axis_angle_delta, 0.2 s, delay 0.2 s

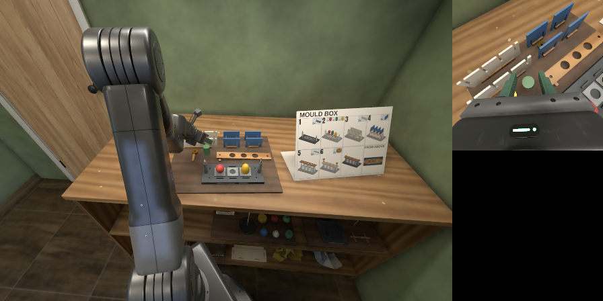R 510 -349 954, 24 -64 -73, -94 -35 1, 46. Base. Head -34 42. Camera -99 -48 1489, 61 -42 -67, -57 -82 0

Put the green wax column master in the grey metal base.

position: 0.0 0.0 -1.3; rotation: 0.21 -0.24 0.95 1.5
base: 0.0 0.0 0.0
